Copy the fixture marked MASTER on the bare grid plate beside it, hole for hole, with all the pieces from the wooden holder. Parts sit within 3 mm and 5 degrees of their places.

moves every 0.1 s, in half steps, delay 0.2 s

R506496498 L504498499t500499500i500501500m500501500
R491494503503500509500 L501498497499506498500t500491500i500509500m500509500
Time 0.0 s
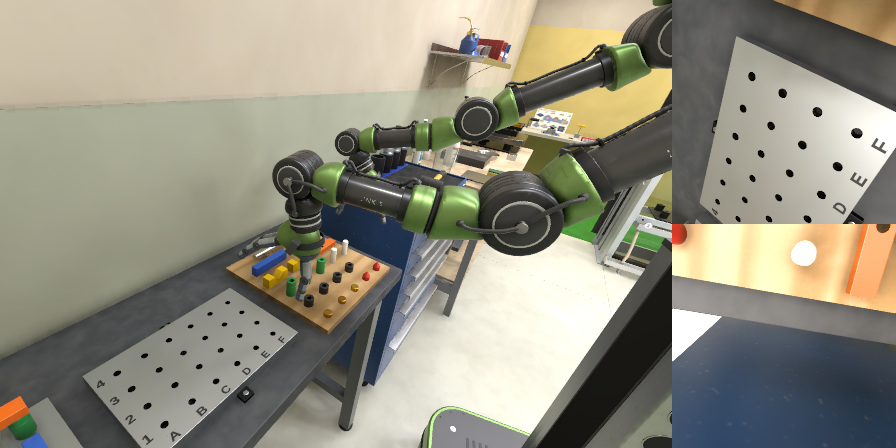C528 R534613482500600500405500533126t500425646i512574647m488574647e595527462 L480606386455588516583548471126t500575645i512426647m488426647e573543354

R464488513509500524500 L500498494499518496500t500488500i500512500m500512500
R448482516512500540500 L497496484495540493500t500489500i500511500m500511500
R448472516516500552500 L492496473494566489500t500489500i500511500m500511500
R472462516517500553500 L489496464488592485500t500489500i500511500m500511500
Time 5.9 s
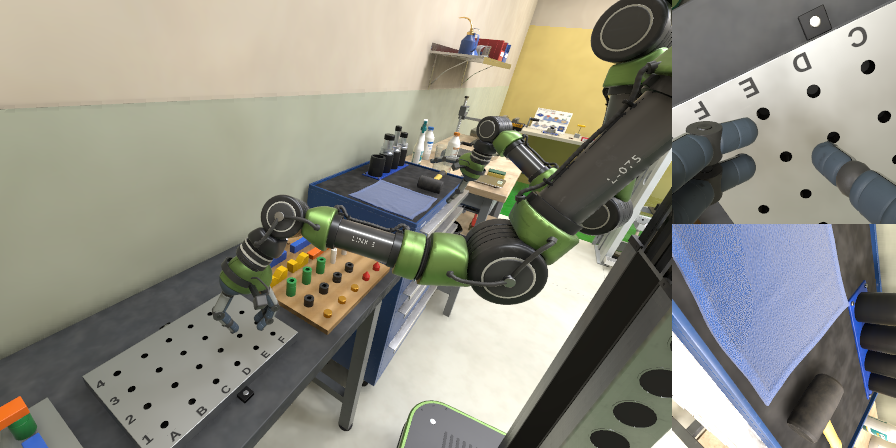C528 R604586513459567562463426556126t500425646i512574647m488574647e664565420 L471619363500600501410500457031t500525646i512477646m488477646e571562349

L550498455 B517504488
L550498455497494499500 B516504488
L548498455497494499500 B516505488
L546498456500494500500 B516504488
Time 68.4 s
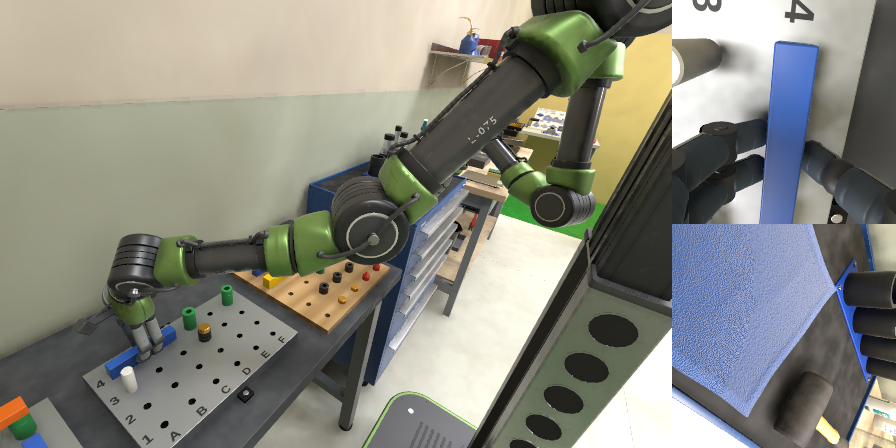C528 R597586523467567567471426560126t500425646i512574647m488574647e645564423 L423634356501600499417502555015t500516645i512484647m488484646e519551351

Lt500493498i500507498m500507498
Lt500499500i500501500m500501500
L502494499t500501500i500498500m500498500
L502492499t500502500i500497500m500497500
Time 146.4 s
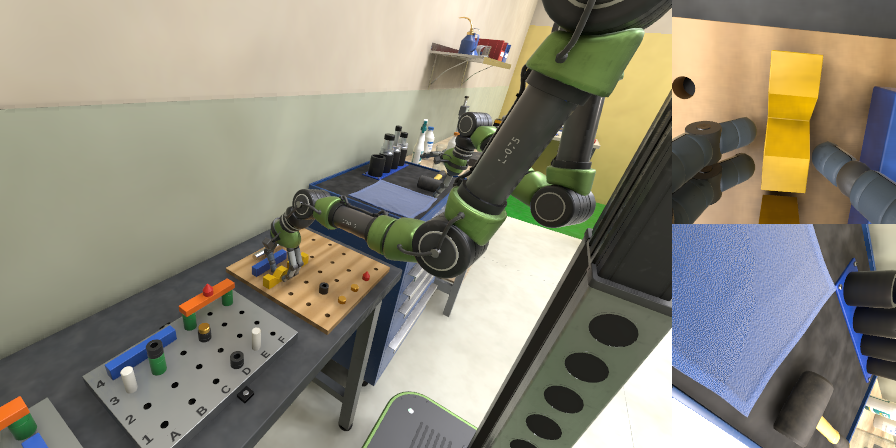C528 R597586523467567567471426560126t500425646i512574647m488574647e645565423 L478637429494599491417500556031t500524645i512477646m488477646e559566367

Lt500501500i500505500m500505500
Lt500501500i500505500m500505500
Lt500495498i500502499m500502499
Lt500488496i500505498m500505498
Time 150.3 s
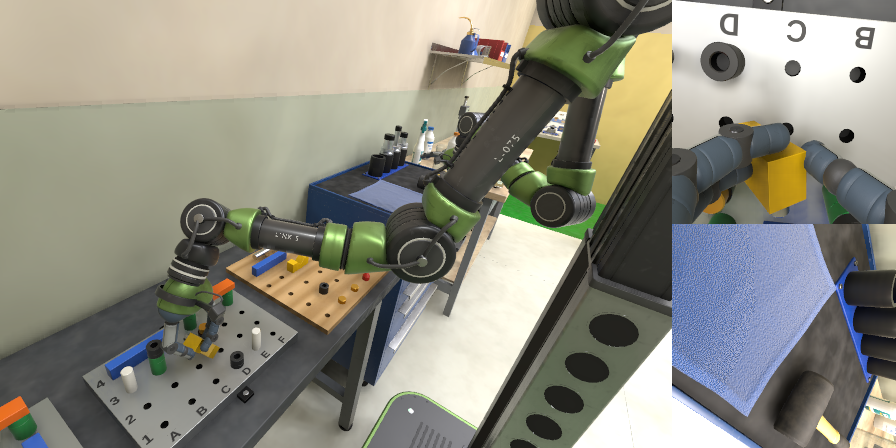C528 R597586524467567567471426560126t500425646i512574647m488574647e645565423 L452625352510600498445504417015t500517646i512494643m488476646e541562357

L502514493507494495500t500492497i500497501m500517496
L502516489514490493500m500517497
L502518482521486488500m500516497
L503520478527482486500t500492497
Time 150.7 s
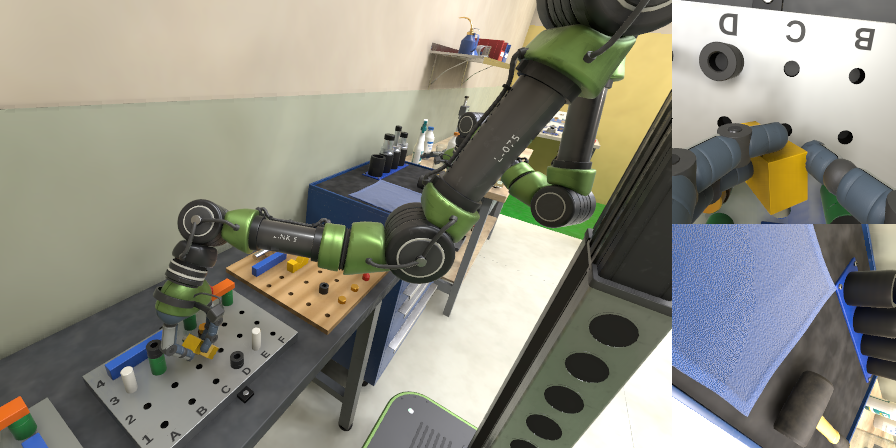C528 R597586523467567567471426560126t500425646i512574647m488574647e645565423 L451625352511599501446506416016t500517646i512493643m488476646e540562357

L503522478531480487500i500499501
L505522477533480486500m500515497
L507524478536478487500
L510524480535478490500
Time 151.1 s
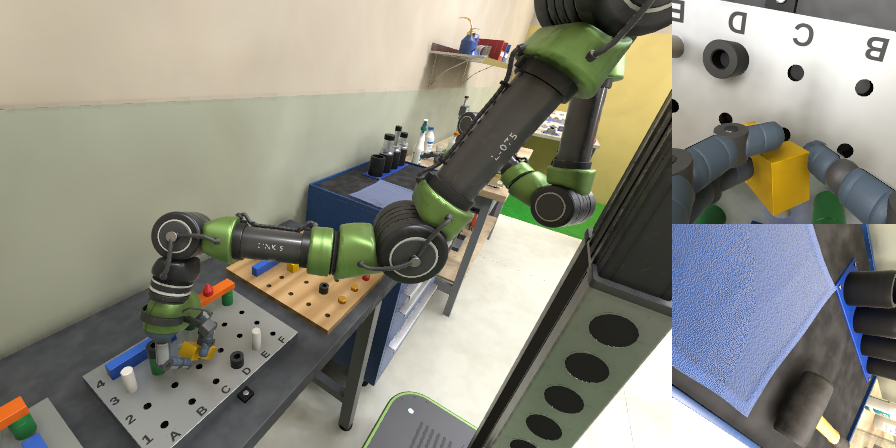C528 R597586523467567567471426560126t500425646i512574647m488574647e645565423 L451627349517597518455523414018t500519646i512491644m488476646e535560354

L512526481535478490500t500492498
L513526483535480492500
L513526483533480492500
L514524486531482493500
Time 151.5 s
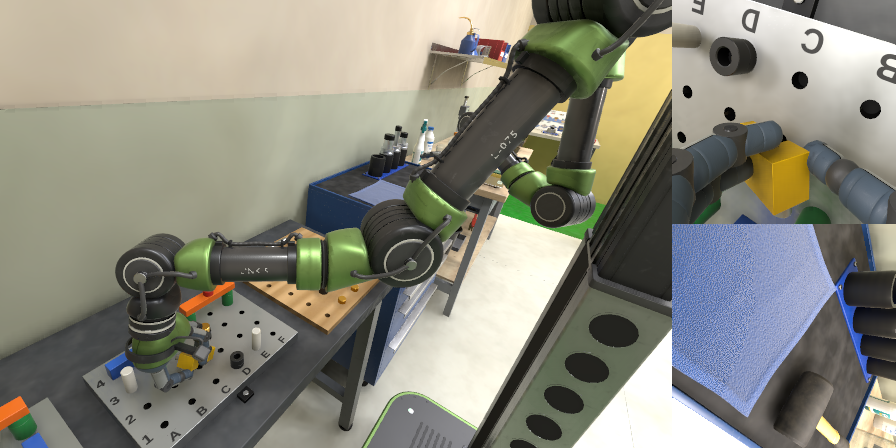C528 R597586523467567567471426560126t500425646i512574647m488574647e645565423 L452630346519588544470548417019t500519646i512490645m488476647e530557347

L513522489524486496500
L511516494516490498500
L508512497508494499500
hold
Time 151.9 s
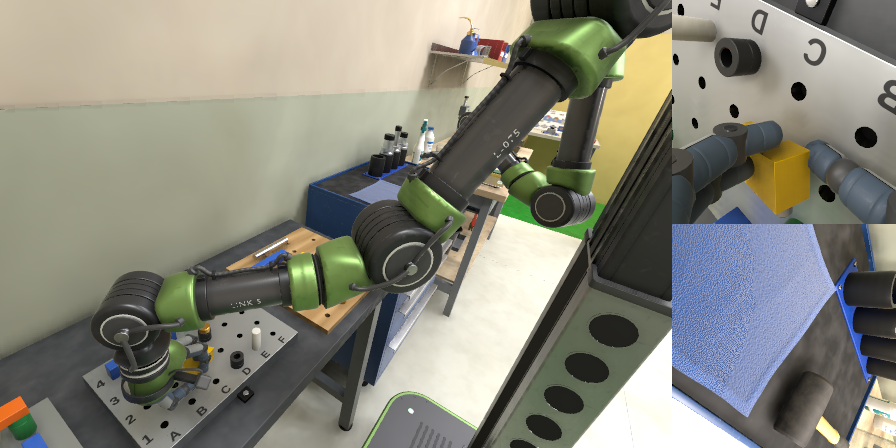C528 R597586523467567567471426560126t500425646i512574647m488574647e645565423 L453633344517578560480563425019t500520647i512490645m488476647e528556343

hold
L505504502497500499500
hold
hold
L506506504494500500500t500495498m500508499
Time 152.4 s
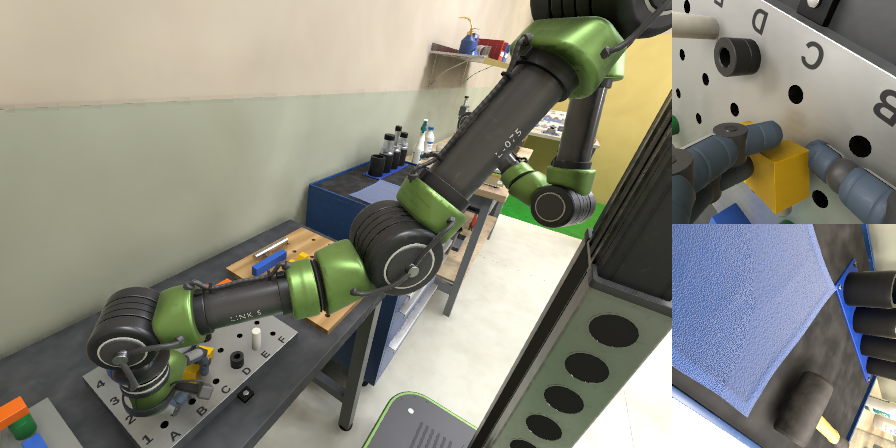C528 R597586523467567567471426560126t500425646i512574647m488574647e645565423 L453634343515575565482567428020t500520647i512490645m488476647e528555341

L508504504491500499500t500501500m500501500
L508504504489502500500t500502500i500498500m500499500
L506502504489502500500t500503500i500497500m500498500
L506502506489502500500t500505500i500495500m500497500
L506500504489500500500t500510500i500488501m500493500
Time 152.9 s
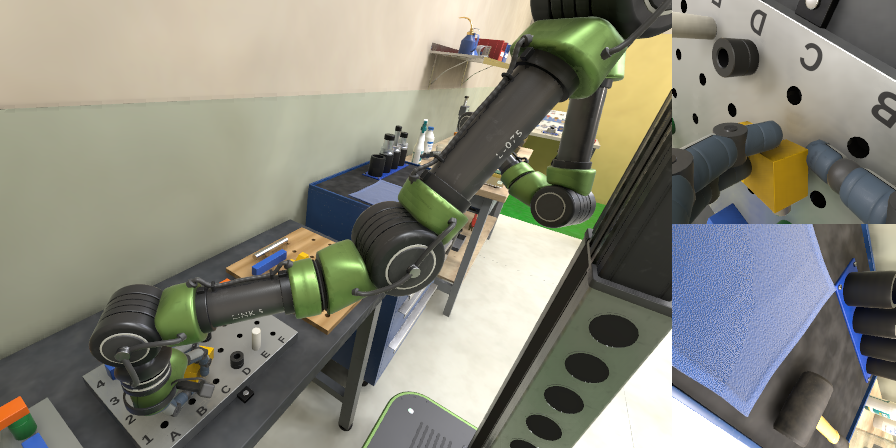C528 R597586523467567567471426560126t500425646i512574647m488574647e645565423 L453634343515577562482564425022t500520647i512490645m488473647e529556342

L506500504490500501500t500518499i500481501m500486499
L505498502492502501500t500519499i500483501
L505500502492502501500t500518499i500489501m500496500
L505502502492502501500t500516500i500495501m500503500
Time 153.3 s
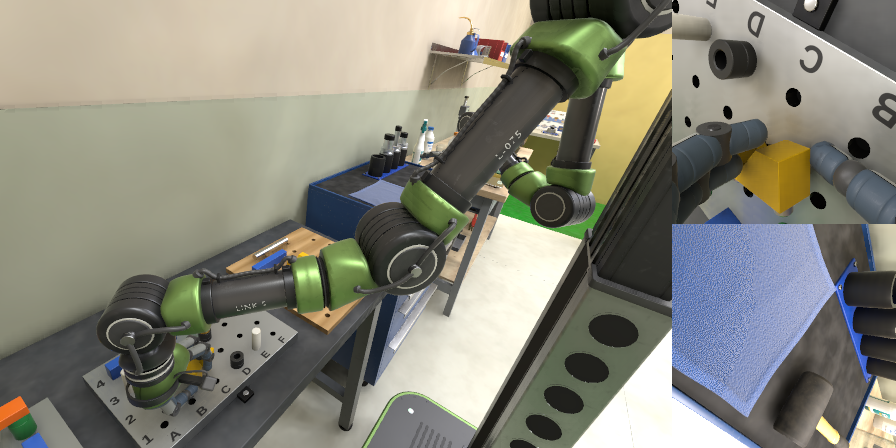C528 R597586523467567567471426560126t500425646i512574647m488574647e645565423 L454633343515580558482560422035t500525645i512479646m488466647e530557344

L504506501492500501500t500514500m500507500
L504508499492500501500t500513501
L503508497493500498500i500499500
L502510495493502498500t500512502
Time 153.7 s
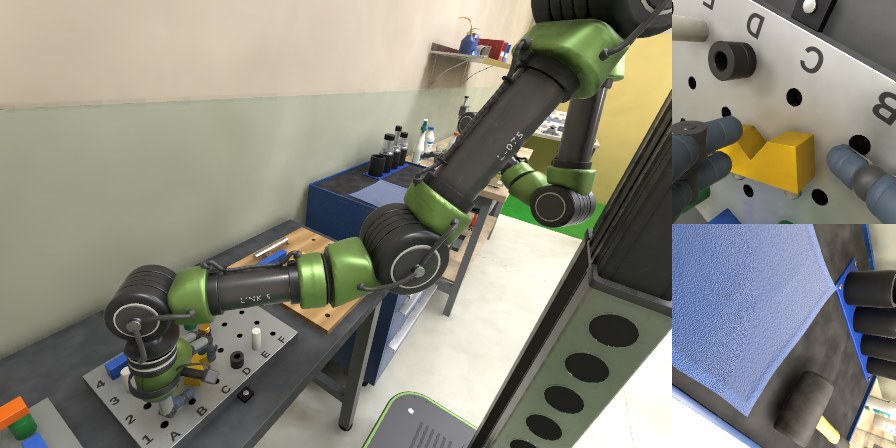C528 R597586523467567567471426560126t500425646i512574647m488574647e645565423 L454633343514583554481556419051t500534644i512468647m488464647e532558345

L503508497496502499500
hold
Lt500513502
Lt500513503
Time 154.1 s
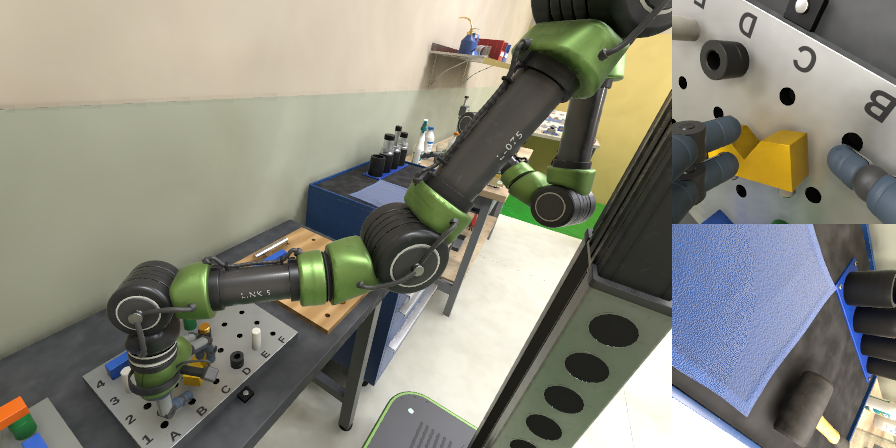C528 R597586524467567567471426560126t500425646i512574647m488574647e645565423 L454633343514585550481552417049t500533644i512467647m488467646e532558346

hold
L504510501
L504506501t500523500i500491500m500492500
L505496502t500533498i500484500m500484500
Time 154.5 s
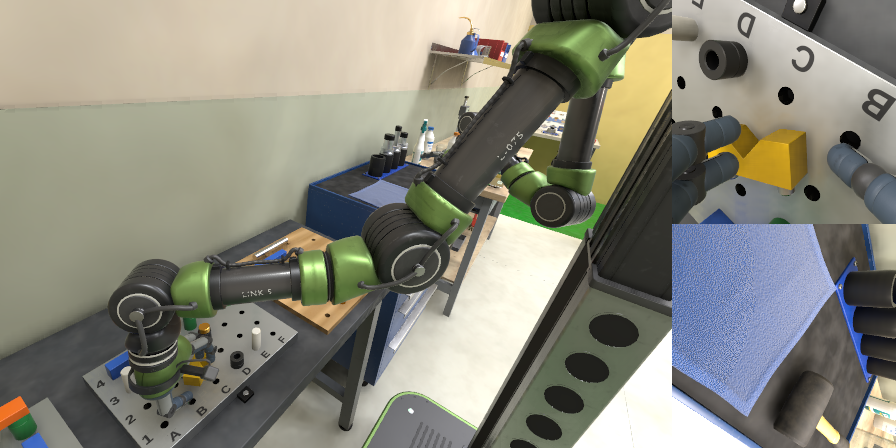C528 R597586524467567567471426560126t500425646i512574647m488574647e645565423 L454633342514586549481551416050t500534645i512467647m488467646e532558346

L505476502501496496500t500535497
L505454502500488494500t500533496m500491500
L503446503497470486500t500523495
L502446506494448479500t500500499
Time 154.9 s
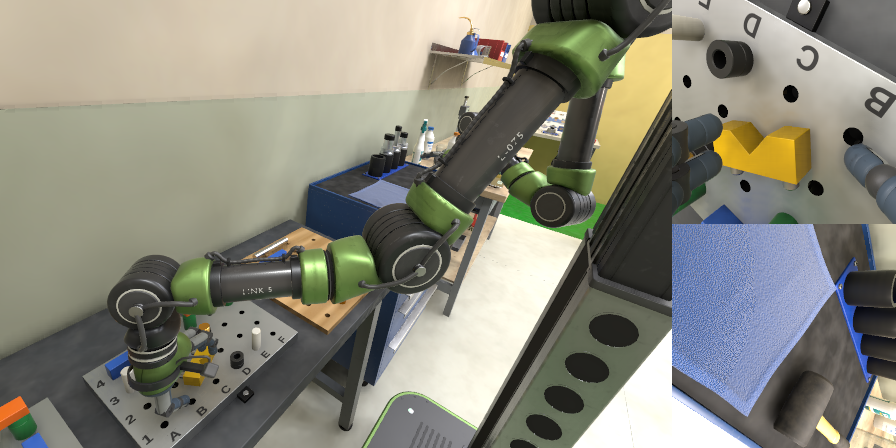C528 R597586524467567567471426560126t500425646i512574647m488574647e645565423 L454630342514586549482551416078t500550646i512455647m488454647e532558346

L503460509496428470500t500484503
L505478513499410462500t500481503
L501490510504402458500
L494500508509396461500t500493501
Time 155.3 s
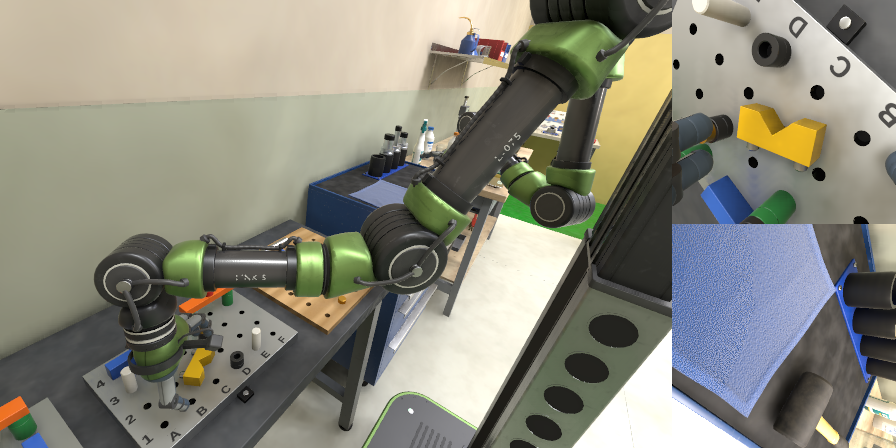C528 R596586523467567567471426560126t500425646i512574647m488574647e645565423 L454622343509586551517549414091t500560644i512452647m488451647e530557346

L487504505516394467500t500497500
L478508504524392477500
L481506500531390480500
L491502503540390481500
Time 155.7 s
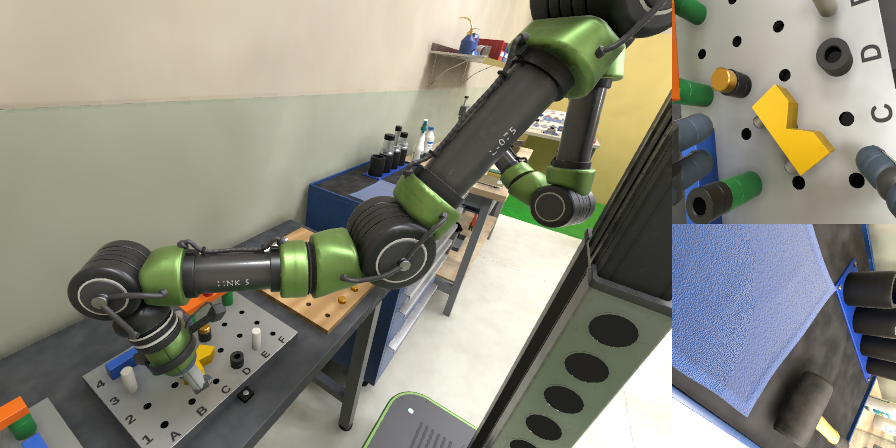C528 R597586523467567567471426560126t500425646i512574647m488574647e645565423 L452622345496583556567544440082t500550646i512452647m488451647e526555343

L512498510548392479500
L534494518551398477500
L542494523555402482500
L533496522553400494500
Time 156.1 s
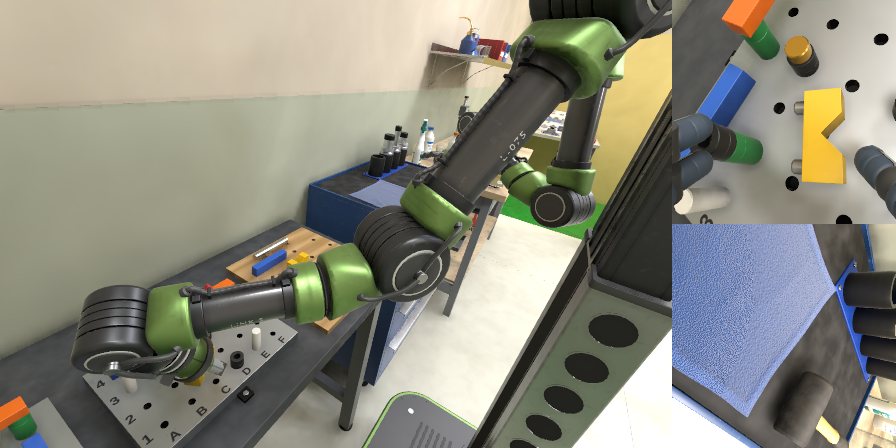C528 R597586523467567567471426560126t500425646i512574647m488574647e645565423 L450622346464571561592537511081t500550645i512451647m488451647e536559340

L520502520548398508500
L511508519543394519500
L509518518537398525500
L508532516531404527500
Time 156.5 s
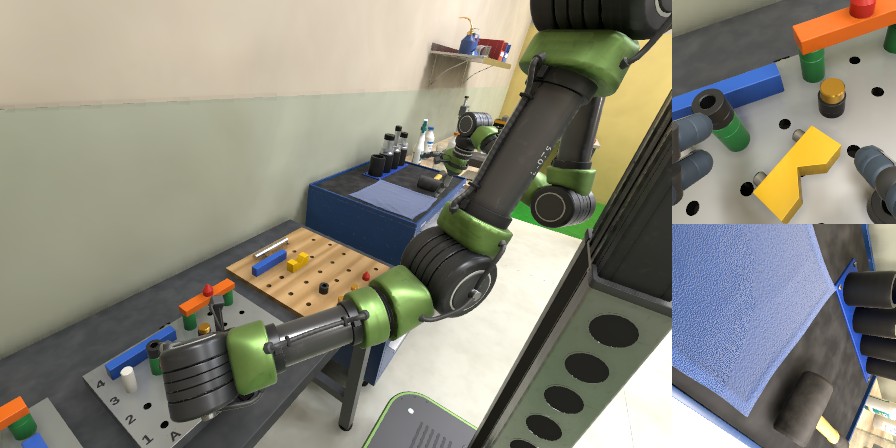C528 R597586523467567567471426560126t500425646i512574647m488574647e645565423 L454622350437558552574523564081t500550645i512451647m488451647e552565344

L508538512522422526500
L509536507512442521500
L507526502505464513500
hold
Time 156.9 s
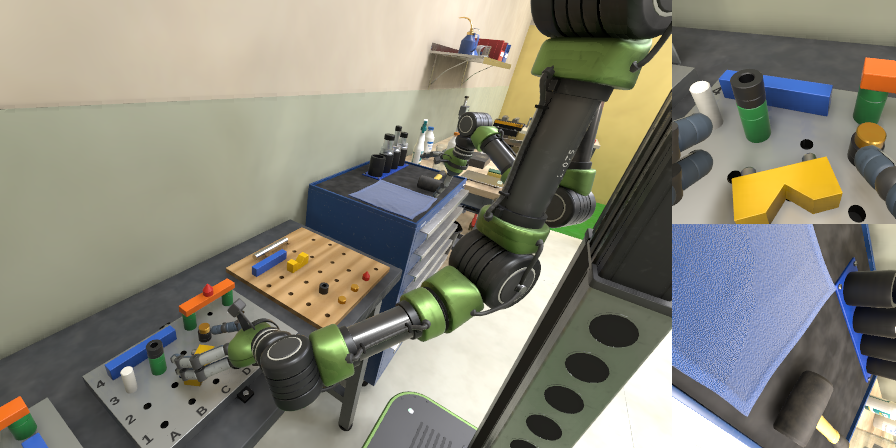C528 R597586523467567567471426560126t500425646i512574647m488574647e645565423 L453626352410540518525513596081t500550645i512451647m488451647e573568354

hold
hold
hold
hold
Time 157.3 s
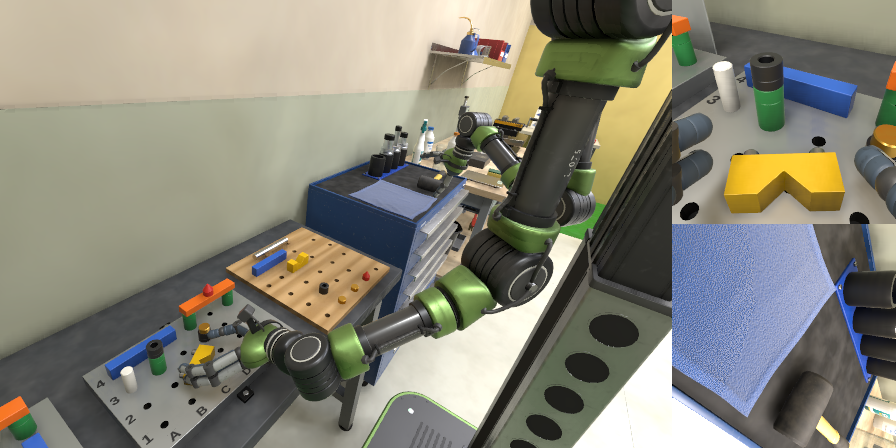C528 R597586523467567567471426560126t500425646i512574647m488574647e645565423 L454629352406535504509512599081t500550645i512451647m488451647e578567355

hold
L500502500
L498506501498500501500
L497512499
L497516499498498501500
L500522500
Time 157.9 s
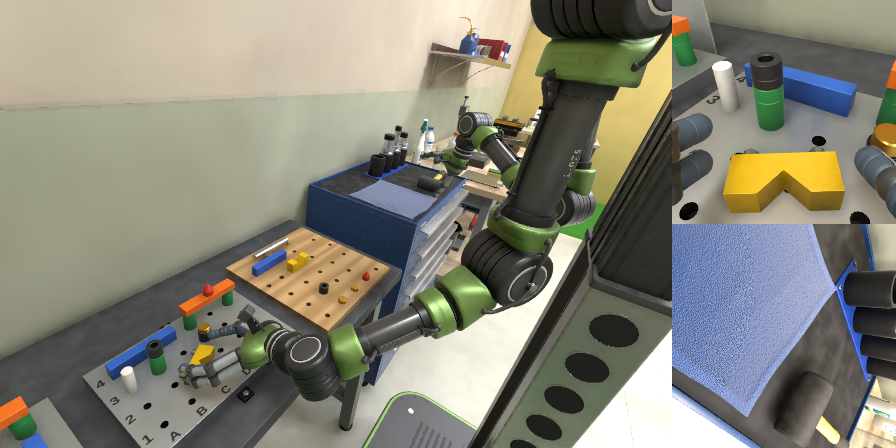C528 R597586523467567567471426560126t500425646i512574647m488574647e645565423 L454629352406534504509513599081t500550645i512451647m488451647e577567355

L500524500499500503500
L502524499
L500520500
L502516499
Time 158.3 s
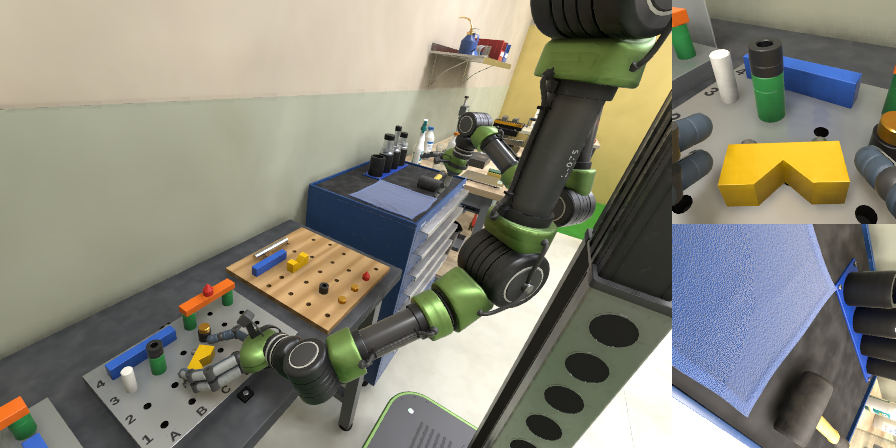C528 R597586523467567567471426560126t500425646i512574647m488574647e645565423 L453633352406534503508514599081t500550645i512451647m488451647e576568354

hold
L502504499
hold
hold
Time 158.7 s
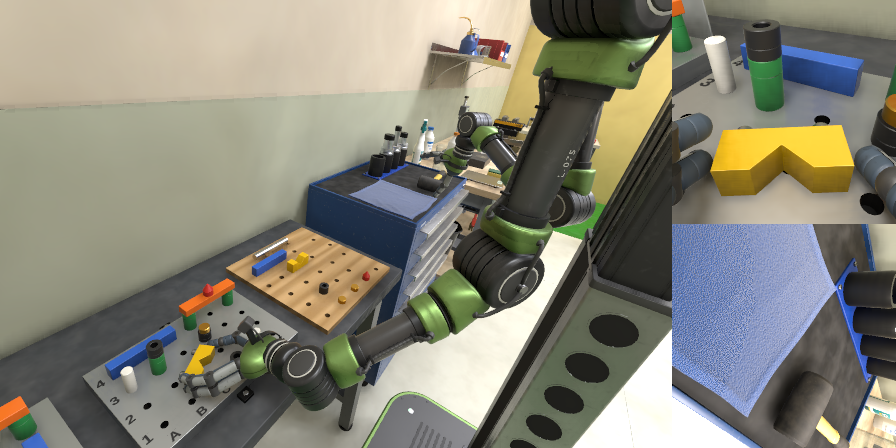C528 R597586523467567567471426560126t500425646i512574647m488574647e645565423 L453636352406533503508514599081t500550645i512451647m488451647e573568354

hold
Lt500491500i500508500m500508500
Lt500497500i500501500m500501500
Lt500491500i500507500m500507500
Lt500495500
Lt500495500
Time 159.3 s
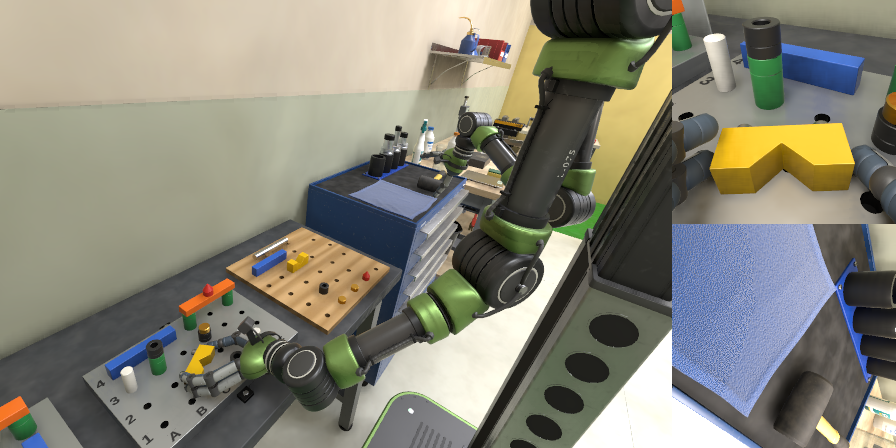C528 R597586523467567567471426560126t500425646i512574647m488574647e645565423 L453636352406533503508514599073t500545645i512455647m488455647e573568354

Lt500501500i500505500m500500499
Lt500494500m500505500
Lt500486498i500509499m500511499
Lt500478496i500513498m500517498
Lm500517498
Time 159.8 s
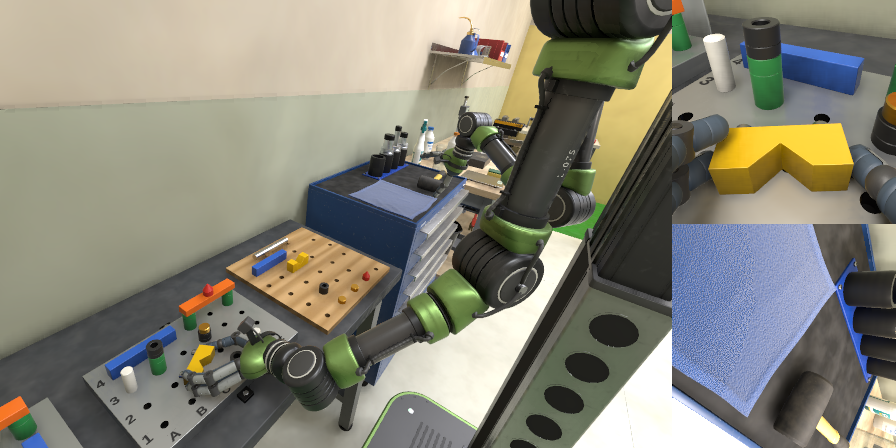C528 R597586523467567567471426560126t500425646i512574647m488574647e645565423 L453636352406533503508514599065t500542645i512462647m488457647e573568354

Lt500479496i500510498m500522497
Lt500482497i500505499m500519498
Lt500485498i500502500m500517499
Lt500487499i500500501m500515499
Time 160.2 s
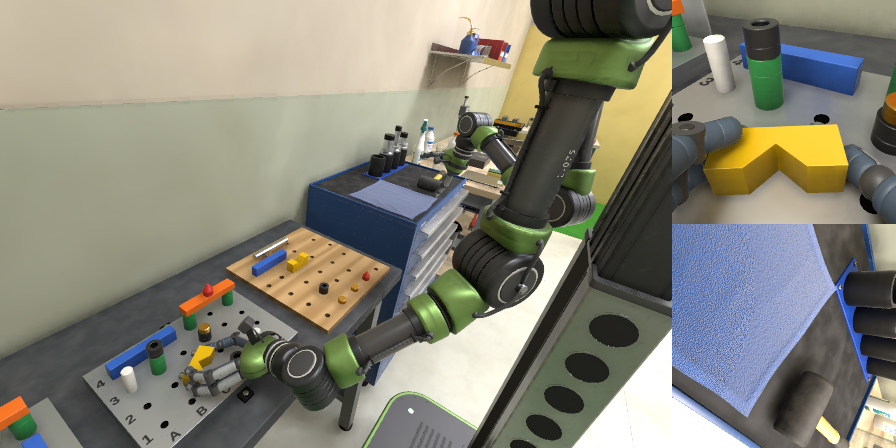C528 R597586523467567567471426560126t500425646i512574647m488574647e645565423 L453636352406533503508514599059t500538645i512469645m488456647e573568354

L502498499t500489499i500499501m500514499
L502496499t500490499i500498500m500514499
L502494499t500491499m500513499
L501490497t500492499i500497500
L502486499
L502482499t500491499i500503500m500517498
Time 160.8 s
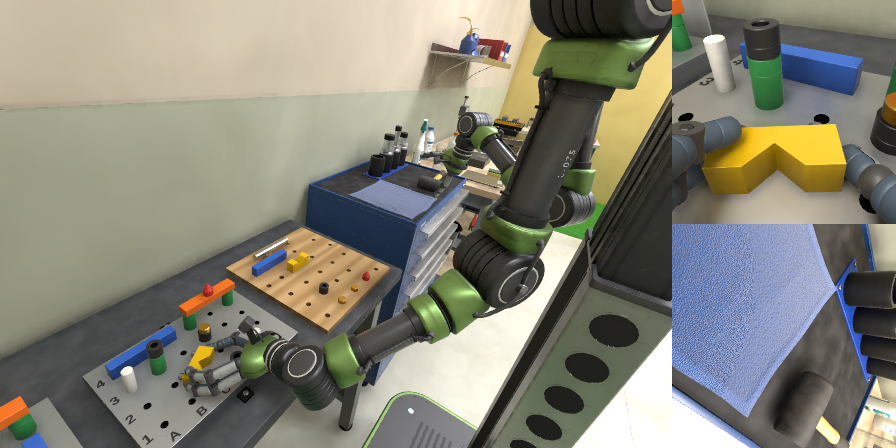C528 R597586523467567567471426560126t500425646i512574647m488574647e645565423 L453636352406533503508514599060t500538645i512467646m488455647e574568354

L500474500t500489498i500505499m500518498
L497464499498500505500t500488498i500505499
L495450498498500507500i500503500m500515499
L490438497501500508500t500490499i500500501m500514499
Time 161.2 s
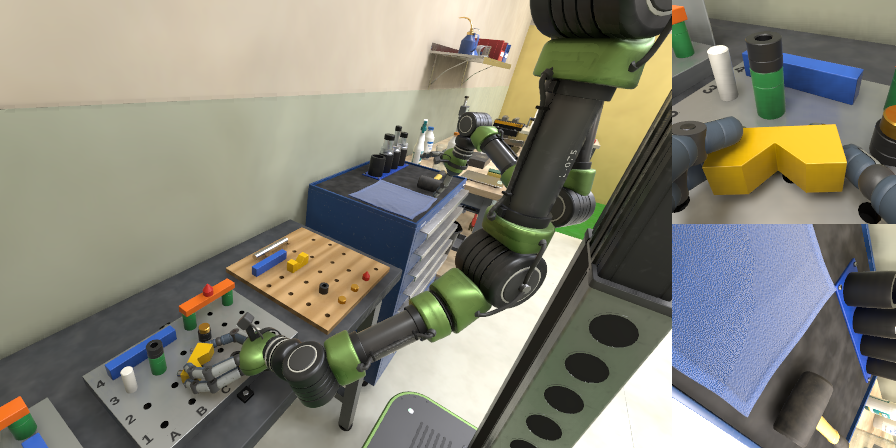C528 R597586523467567567471426560126t500425646i512574647m488574647e645565423 L453633352406533503508514599059t500538645i512469645m488455647e575568354

L485444499508498499500t500492499i500498501m500513499
L481464500517496483500t500493499i500497500m500512499
L481488500527494467500t500494500i500497500m500511499
L478500499531492455500t500495500i500497500
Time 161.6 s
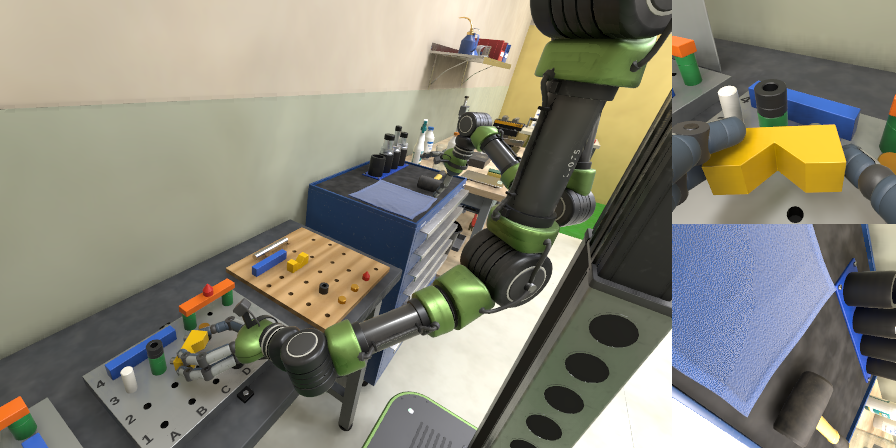C528 R597586523467567567471426560126t500425646i512574647m488574647e645565423 L451624352405532503507512599059t500538645i512470646m488455647e577567355

L480506499534490447500t500493500i500499500m500514499
L484506497533486444500t500489499i500503500m500516499
L490506495532482440500t500487498i500505499m500518498
L498510494530478436500t500505500i500495500m500501500
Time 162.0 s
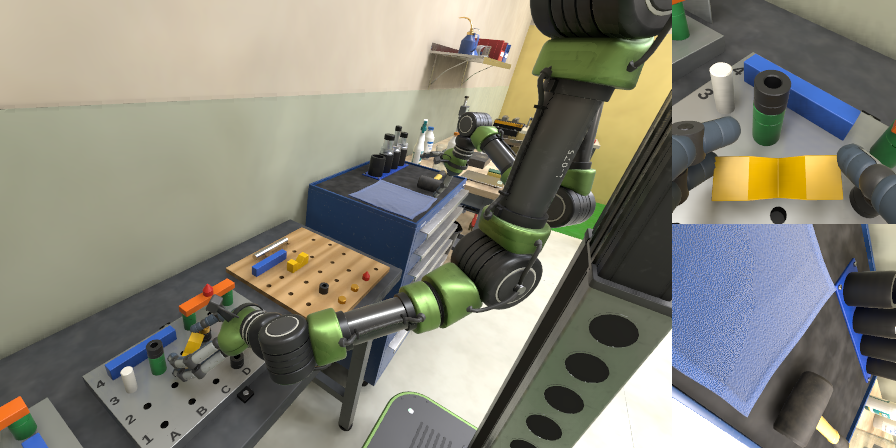C528 R597586523467567567471426560126t500425646i512574647m488574647e645565423 L447625352417555507503492600057t500537645i512467646m488458647e573568354

L499506492528476435500t500509501i500493501
L504502492523476445500m500493501
L504498494513484466500
hold
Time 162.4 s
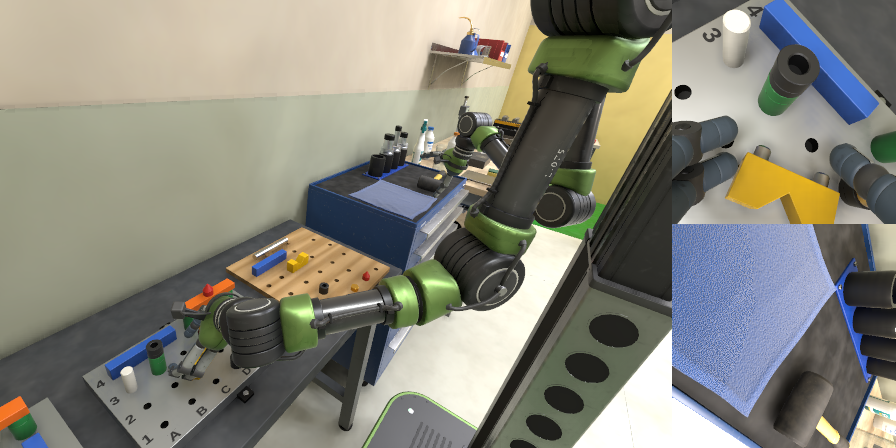C528 R597586523467567567471426560126t500425646i512574647m488574647e645565423 L447627351441580509485478596055t500537645i512464646m488465646e564567351

hold
hold
L504500501498504505500t500502500i500498500m500498500
L504502501493508511500t500510500i500490500m500490500
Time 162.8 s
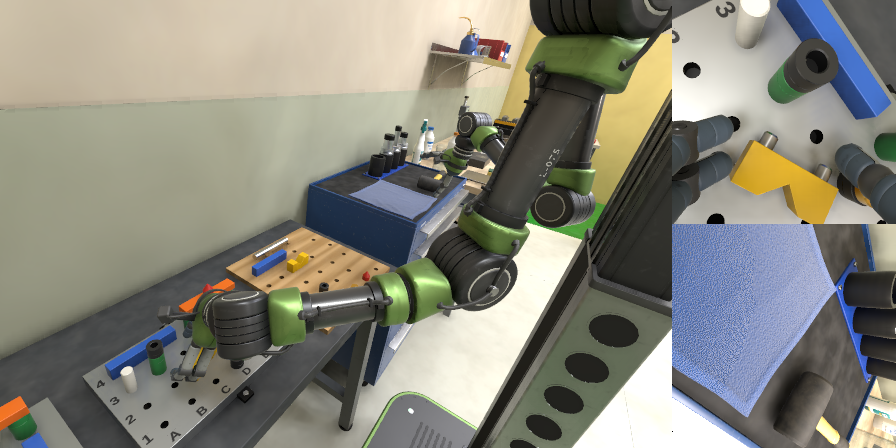C528 R597586523467567567471426560126t500425646i512574647m488574647e645565423 L447627350449586510477476594058t500538646i512463647m488463646e561567350

L507506502488516521500t500511500i500488500m500488500
L509506501482524532500i500491500m500491500
L512508504477530542500
L515506507473534550500
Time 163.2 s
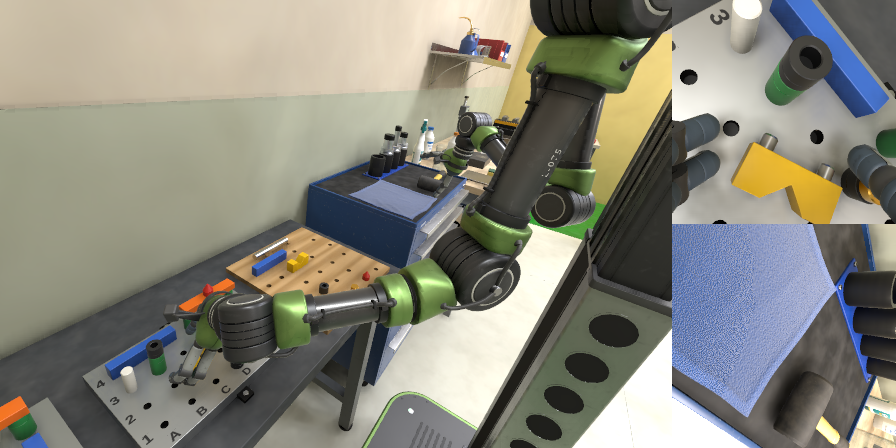C528 R597586523467567567471426560126t500425646i512574647m488574647e645565423 L447628351444582509485479596077t500547646i512454647m488454647e562567351

L519502510473534554500
L522500513471534555500
L522498515472530552500
L522498515476526547500
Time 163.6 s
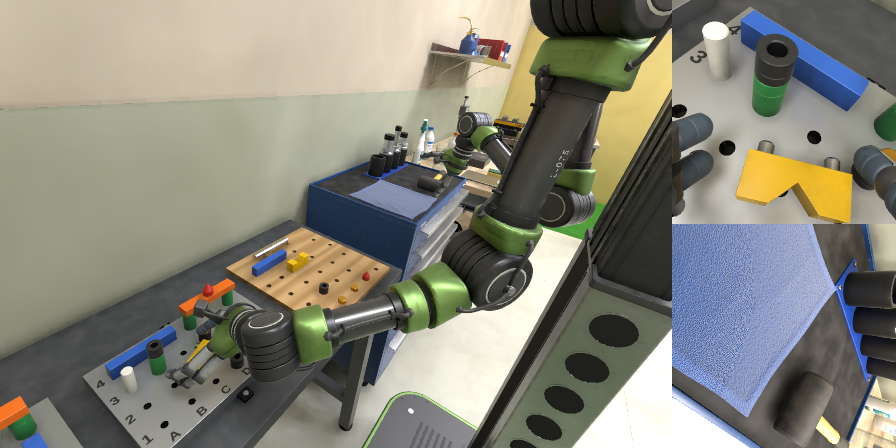C528 R597586523467567567471426560126t500425646i512574647m488574647e645565423 L449628352424564511508493599081t500549646i512452647m488452647e568567352

L517496511483518536500
L513496508487512524500
L508496504492506513500
hold
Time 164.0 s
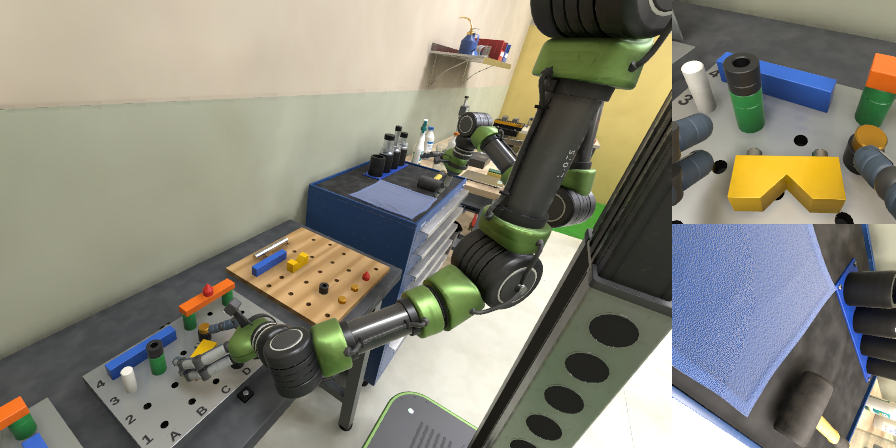C528 R597586523467567567471426560126t500425646i512574647m488574647e645565423 L452628354412544516522510597081t500549646i512452647m488452647e573568354

hold
hold
L500502500
L500506500501502502500
L500514500
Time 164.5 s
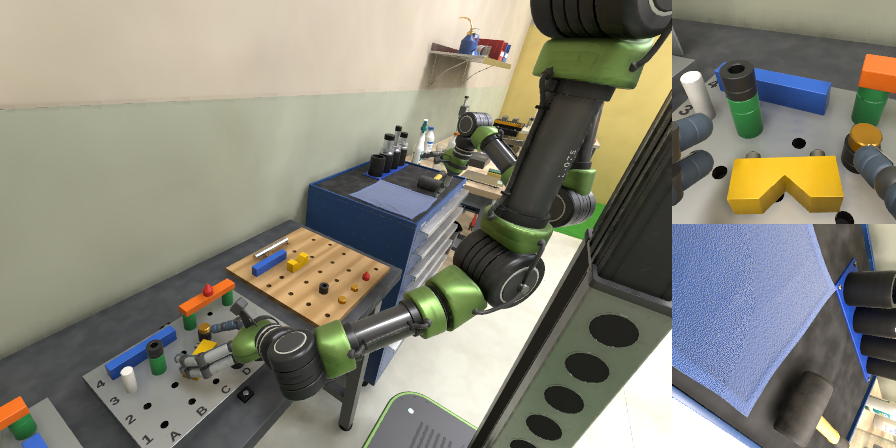C528 R597586523467567567471426560126t500425646i512574647m488574647e645565423 L453627355410541516523513596081t500549646i512452647m488452647e574568354

L499520498
L499526498
L502530499
L503530501
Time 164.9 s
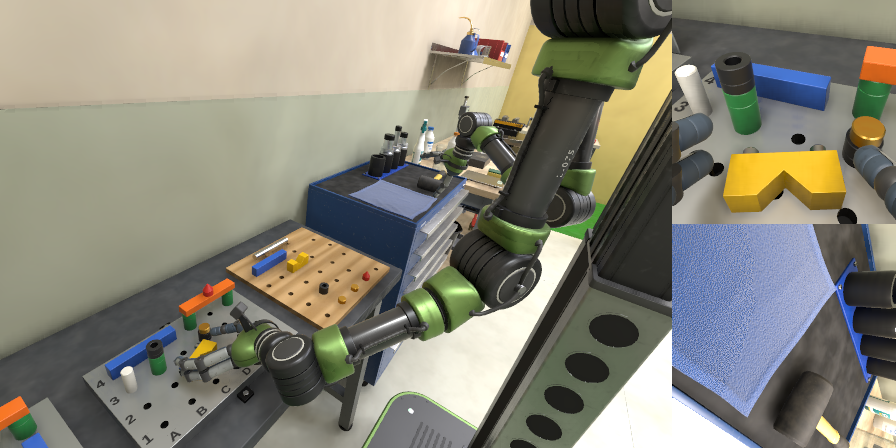C528 R597586523467567567471426560126t500425646i512574647m488574647e645565423 L452630355410540517524513596081t500549646i512452647m488452647e572568353

L502526499
L500518500
L502510499
L502504499
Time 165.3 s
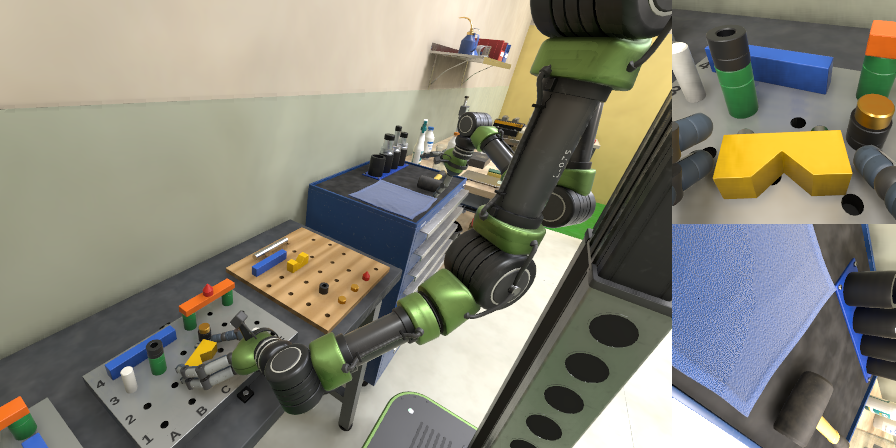C528 R597586523467567567471426560126t500425646i512574647m488574647e645565423 L452635355410540517524513596081t500549646i512452647m488452647e570568353

hold
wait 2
Lt500492500i500508500m500508500
Lt500488500i500511500m500512500
Lt500488500i500512500m500512500
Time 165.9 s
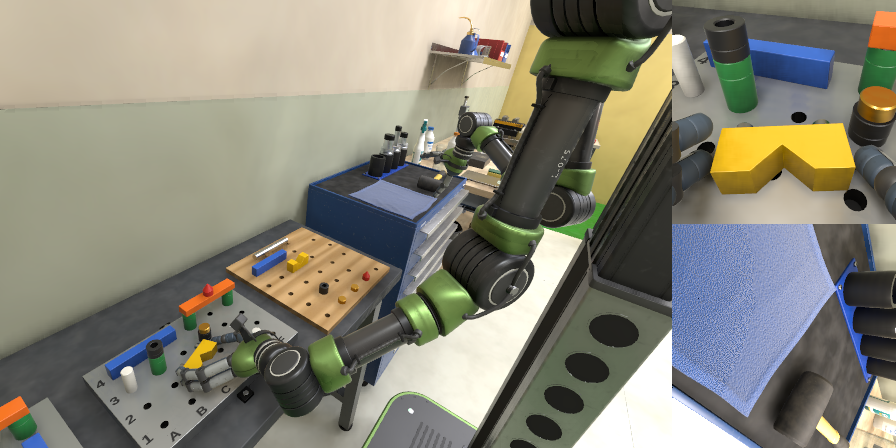C528 R597586523467567567471426560126t500425646i512574647m488574647e645565423 L452636355410540517524513596080t500549646i512452647m488452647e569568352

Lt500498500i500501500m500501500
Lt500491499i500503500m500507500
Lt500483497i500507499m500513498
Lt500480496i500511498m500516498
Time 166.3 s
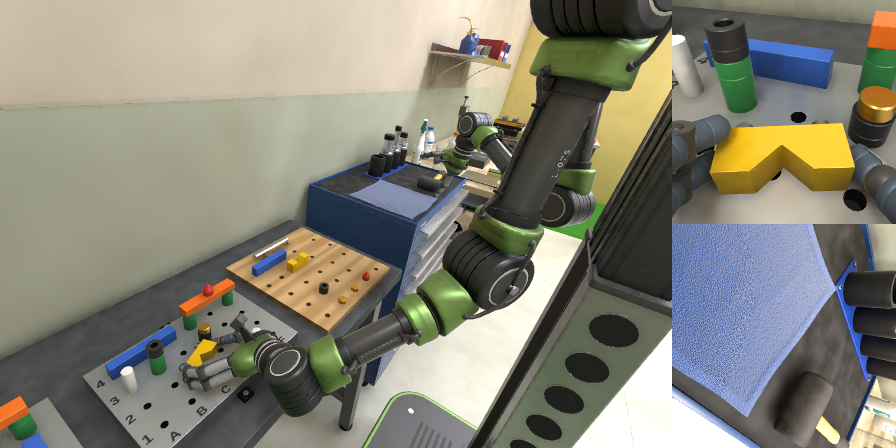C528 R597586523467567567471426560126t500425646i512574647m488574647e645565423 L452636355410540517524513596066t500543646i512461647m488458647e569568352

Lt500478496i500514498m500521497
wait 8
L502496499
L502492499
L502488499
L502484499
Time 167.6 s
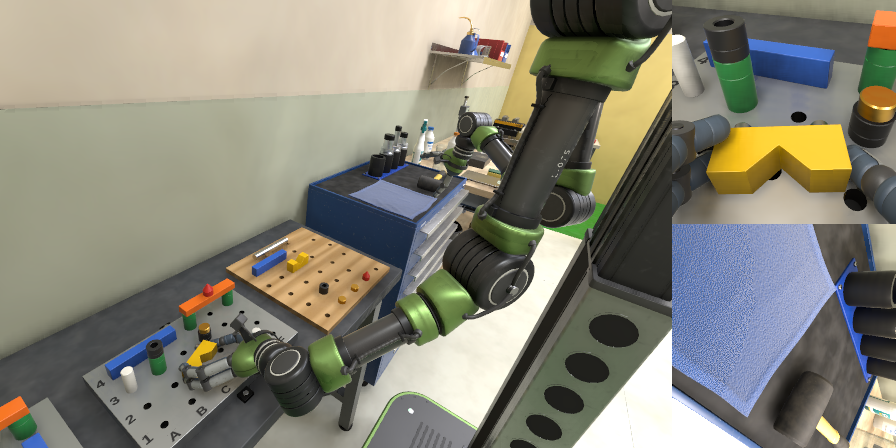C528 R597586523467567567471426560126t500425646i512574647m488574647e645565423 L452636355410540517524513596063t500540645i512461647m488458647e569568352

L502484499
L502484499
L502486499
hold
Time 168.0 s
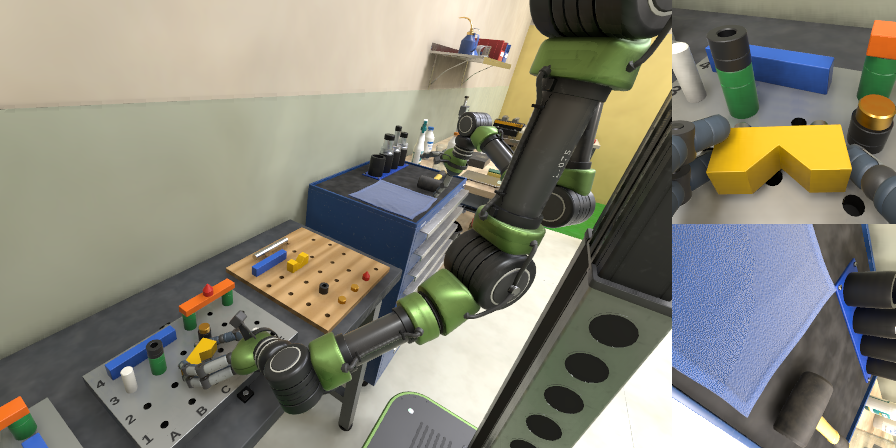C528 R597586523467567567471426560126t500425646i512574647m488574647e645565423 L452634355410541517524513596063t500540645i512461647m488458647e570568353

L504494499499500503500
hold
hold
hold
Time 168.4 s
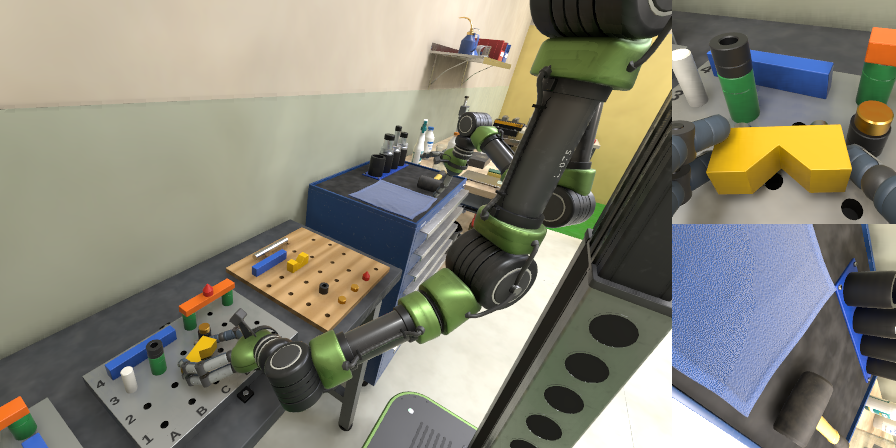C528 R597586523467567567471426560126t500425646i512574647m488574647e645565423 L452633355410540517524514596063t500540645i512461647m488458647e570568353

L503492501501498497500
L503488501502496495500
L502484499505492490500
L504482499507490485500
L503478497511486477500
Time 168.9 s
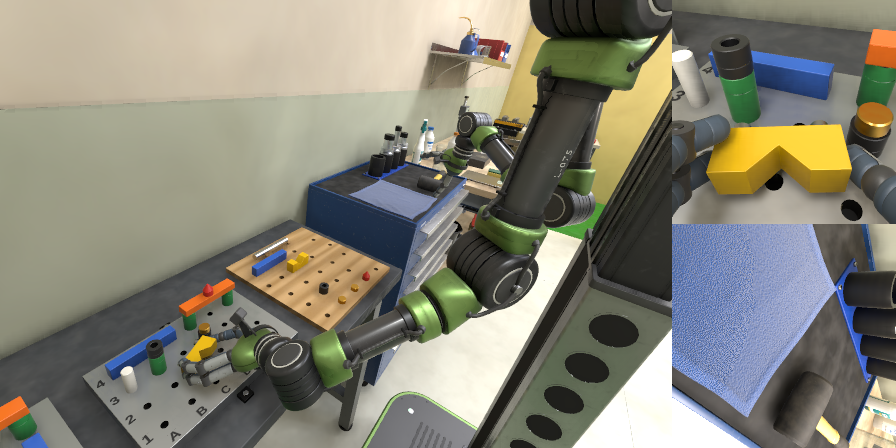C528 R597586523467567567471426560126t500425646i512574647m488574647e645565423 L452632355410542516523513596063t500540645i512461647m488458647e572568353

L505478496513482470500
L503478497513478466500
L503480497514476463500
L502482495516474462500
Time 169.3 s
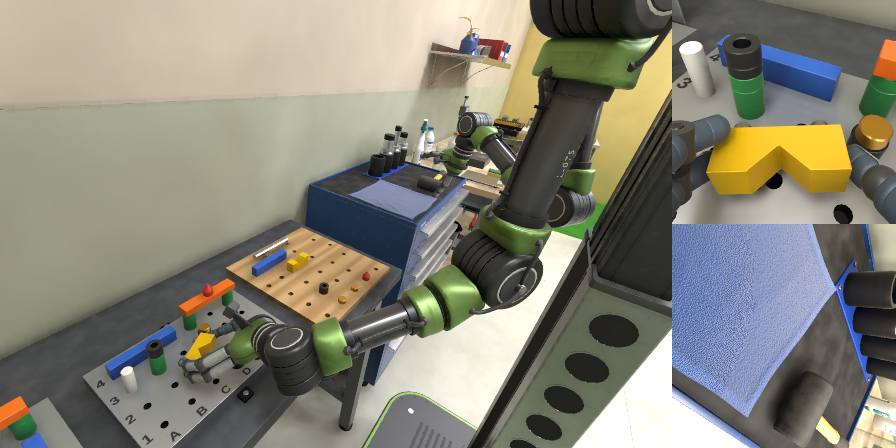C528 R597586523467567567471426560126t500425646i512574647m488574647e645565423 L453630354416554511516504599063t500540645i512461647m488458647e574568354

L502484493517472460500
L502486493517472460500
L502488495517474460500
L502490495517474460500
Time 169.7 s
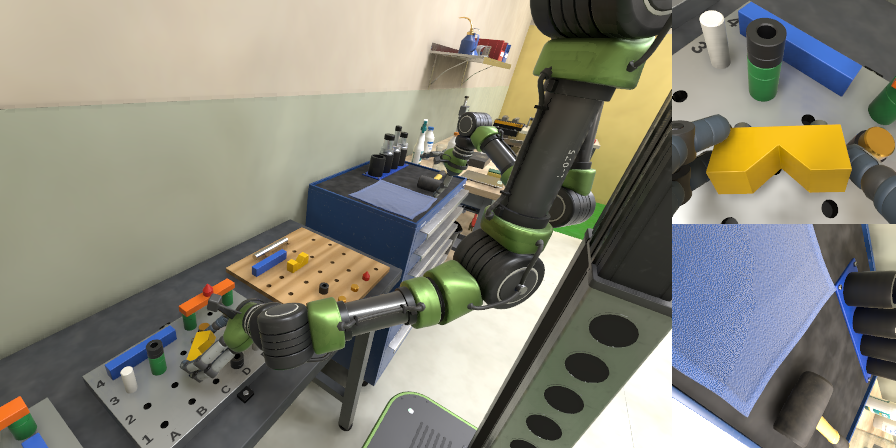C528 R597586523467567567471426560126t500425646i512574647m488574647e645565423 L453628353430571505500493600063t500540645i512461647m488458647e573568354

L502492495517474460500
L502492493517474460500
L502494493516474460500
L502494493516474460500
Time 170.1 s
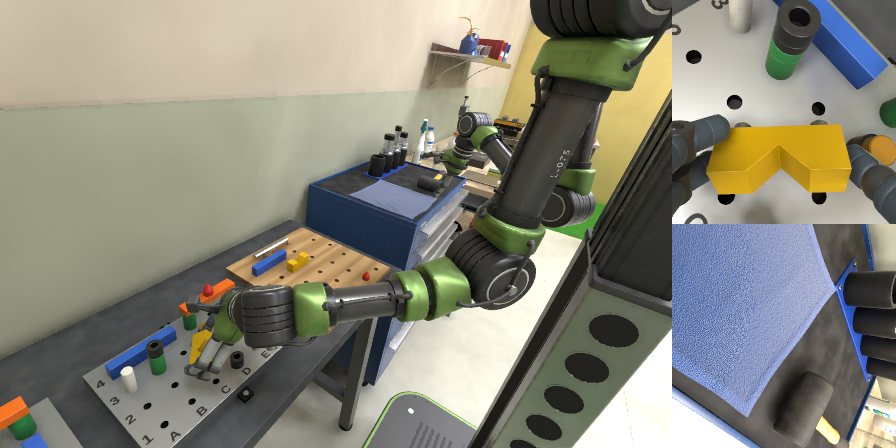C528 R597586523467567567471426560126t500425646i512574647m488574647e645565423 L453627352449586503481485597063t500540645i512461647m488457647e567567352

L502496493517474460500
L502494493517474460500
L502496493517474458500
L502498493517474458500
